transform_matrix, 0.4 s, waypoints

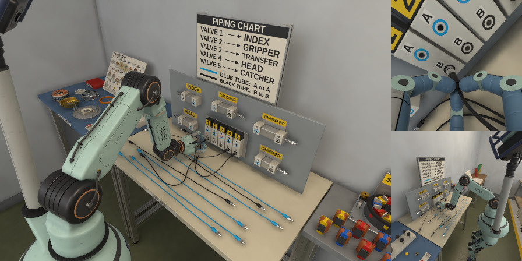R 634 113 66, 96 -5 -28, -29 -15 -95, 7, tips 0 -11 132, 11 6 132, -10 6 133. Base. Camera -125 -561 799, 61 58 -55, 69 -72 0
matrix: -0.008 -0.290 0.957 0.634 -0.988 -0.148 -0.053 0.113 0.157 -0.946 -0.285 0.066; gripper: 0.007; thumb: 0.000 -0.011 0.132; index: 0.011 0.006 0.132; middle: -0.010 0.006 0.133
base: 0.000 0.000 0.000

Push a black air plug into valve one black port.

matrix: -0.002 -0.302 0.953 0.646 -0.987 -0.151 -0.049 0.112 0.159 -0.941 -0.297 0.065; gripper: 0.000; thumb: 0.000 -0.004 0.128; index: 0.000 0.000 0.125; middle: 0.002 -0.001 0.125
